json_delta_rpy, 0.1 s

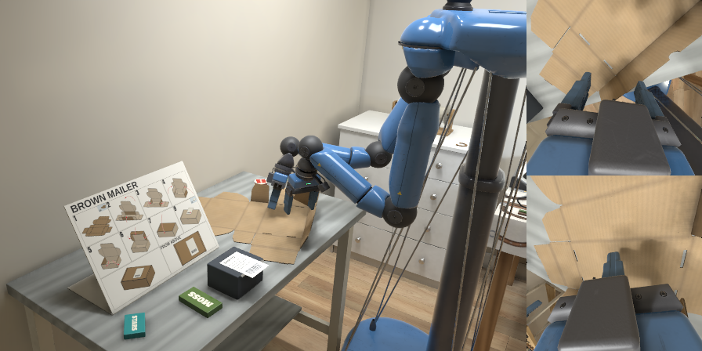R 542 48 848, 13 37 -92, 27 -90 -33, 0. L 404 152 917, 14 -12 -98, -65 -76 0, 80. Base. Camera -23 1485 1590, 36 -85 -38, -92 -40 3

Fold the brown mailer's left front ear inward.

{"right": {"position": {"x": -0.8, "y": 1.0, "z": -9.6}}, "left": {"position": {"x": -23.2, "y": 2.7, "z": -0.9}, "rotation": {"roll": 2.7, "pitch": -1.0, "yaw": -7.4}}}
